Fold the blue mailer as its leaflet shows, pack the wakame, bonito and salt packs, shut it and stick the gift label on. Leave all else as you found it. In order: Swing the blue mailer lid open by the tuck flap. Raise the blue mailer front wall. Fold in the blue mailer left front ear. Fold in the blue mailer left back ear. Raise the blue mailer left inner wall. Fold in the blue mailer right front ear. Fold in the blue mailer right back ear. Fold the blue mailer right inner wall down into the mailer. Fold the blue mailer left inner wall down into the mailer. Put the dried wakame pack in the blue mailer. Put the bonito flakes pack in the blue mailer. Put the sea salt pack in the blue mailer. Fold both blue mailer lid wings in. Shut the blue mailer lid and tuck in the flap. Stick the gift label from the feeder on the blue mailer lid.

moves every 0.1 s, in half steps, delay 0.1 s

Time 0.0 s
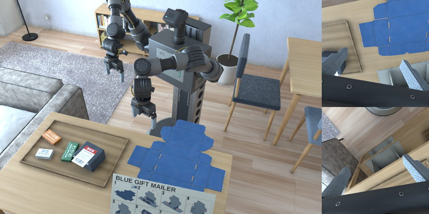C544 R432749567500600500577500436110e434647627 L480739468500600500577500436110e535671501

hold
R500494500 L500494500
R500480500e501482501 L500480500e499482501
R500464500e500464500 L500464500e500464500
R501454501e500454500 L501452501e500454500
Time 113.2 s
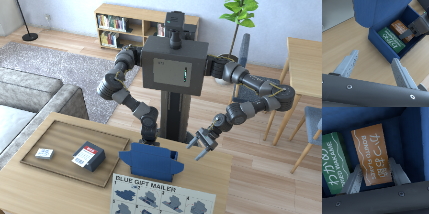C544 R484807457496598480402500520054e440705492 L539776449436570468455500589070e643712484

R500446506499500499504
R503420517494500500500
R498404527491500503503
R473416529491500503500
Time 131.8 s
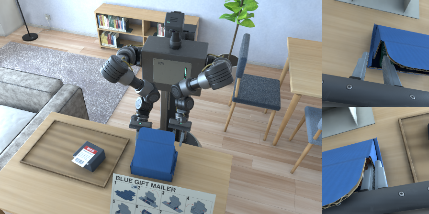C544 R470780464485571431403502523002e446683498 L521773462480578440405500531033e561675476

L527484502496560507500
L524488496493562510503
L524486499500558517500e739618520
L525480500509550524504e717614552
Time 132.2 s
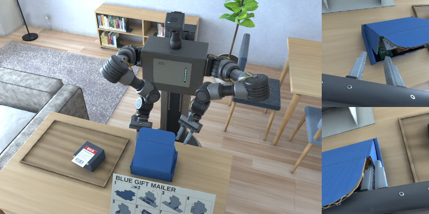C544 R470780464485571431403502523002e446683498 L526769463453575454427496568036e603686470

L518474505528528534500
L508472509550502541504
L497472514569478542500
L488474517583460543504
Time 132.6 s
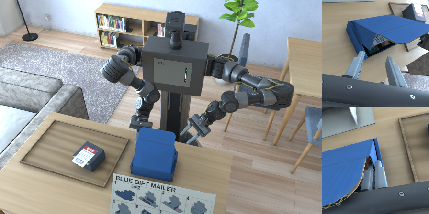C544 R471780464485571431403502523002e446683498 L529764464430568479441461571044e637704481

L488472517590452541500e536530523
L488472517593450541503e536532523
L488470514590452541500e531536523
L487470512590452541500e526542522
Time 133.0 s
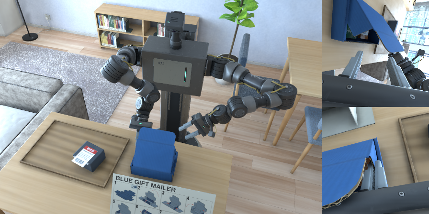C544 R471780464485571431403502523002e446683498 L527759468416554492446416508051e645711486

L487472510590452541500e522538520
L484476507586454540500
L466488502563466528500
L442504498535480516500
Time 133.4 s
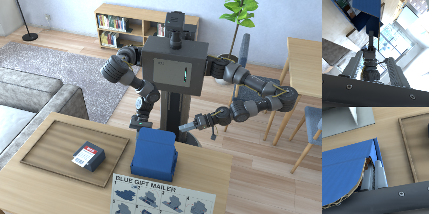C544 R471780464485571431403502523002e446683498 L524753469406533489479421442051e650719490

L428516492514492506500
L425522489
L437520492
L451516495499500501462
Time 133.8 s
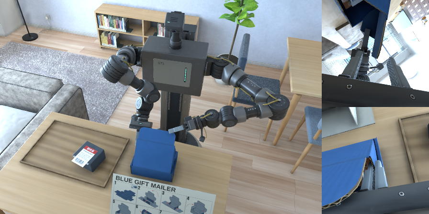C544 R471780464485571431403502523002e446683498 L509756468406530488485427433051e639724480

L472510497
hold
L499500501
hold
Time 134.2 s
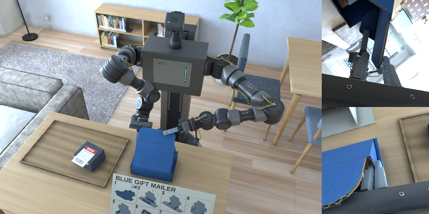C544 R471780464485571431403502523002e446683498 L504758467405530487486427433021e632726476

hold
L500500500501500499487
hold
L500500500500500500500
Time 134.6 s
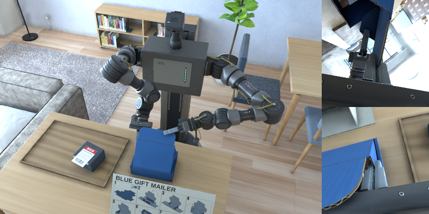C544 R471780464485571431403502523002e446683498 L504758467405530487486427433003e632726476

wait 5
L500502497
hold
hold
R500502500500498500520
R500498506503498500524
R504482524510498499500
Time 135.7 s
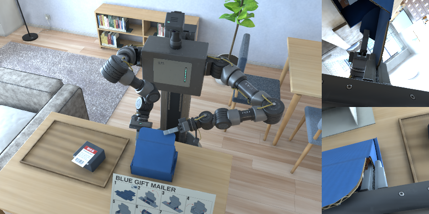C544 R471780464485571431402501522002e446684498 L504758467405530488485427433002e632726476

R503466544521498496529
R479452548531498495500 L500502500
R451450536535498494509
R435460496537498492500
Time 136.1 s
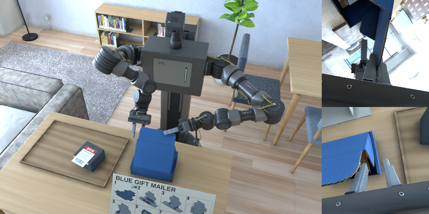C544 R468773472487581443402500521038e437675503 L504758467405530488486427433002e632726476

R436472454536500491514e380504549
R459488412536500491500e443520516
R491500389534500492522
R534514397533500494500
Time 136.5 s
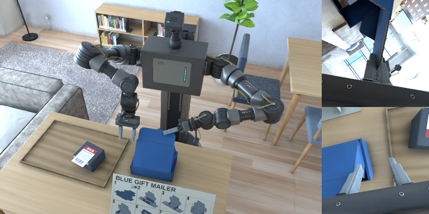C544 R457768461493594466402500521061e415675512 L504758467406530487486427433002e632726476

R571526415528500495528
R597536437523500495500
R611542448518500496510
R605544465514500497500
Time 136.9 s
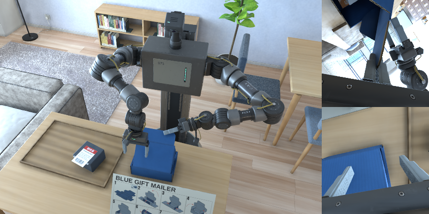C544 R473774444497599486402500521100e433684500 L504758467406530487486427433002e632726476

R592542481509500497500
R564534497
R534522506500500500500 L500502500499500501500
R513510507 L499506501484500504500e503514503
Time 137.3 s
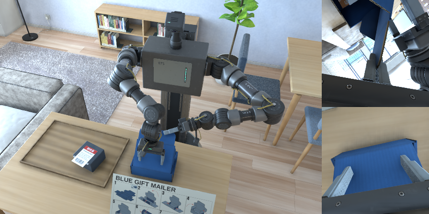C544 R489782441499600492402500521100e453693494 L504758467405530487486427433002e632726476

R504502501 L500510503469500508500
L501512501459500509500
R500502497 L500512500457500511500
R499500499 L500512497455498510500
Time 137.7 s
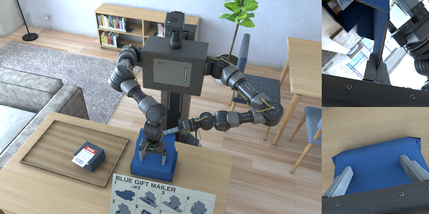C544 R490782441499600491402500521100e454694493 L504760468404522482489413451002e633732477

R499500499 L500512497453498512500
L499514496452498513500e501560516
R500500500 L499514493450500512500
R500500500 L497514491452500510500
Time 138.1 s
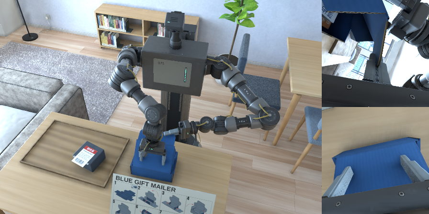C544 R490782441499600491402501521100e454693493 L505763469403508477496402482002e634744480

R499502499 L497514491453498512500
L496514490455498510500
R500502500 L497512489455498510500
R500500500 L497512486455498510500
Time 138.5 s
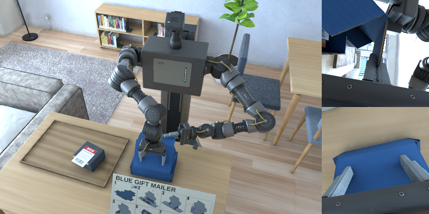C544 R490781440499600491402501521100e454693493 L504766467403493477503401515002e633754483

L496512484455498510500
R500500500 L496512484455498510500e479524498
L496510484456498509500
L497506489470498507500
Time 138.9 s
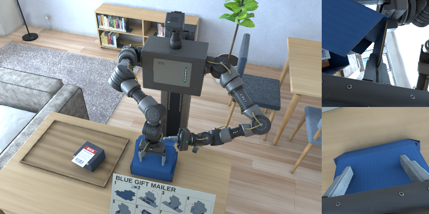C544 R490781440499600491402501521100e455693494 L504769465404479481510412546002e630761484

hold
hold
hold
R500502503 L496504496507500499517
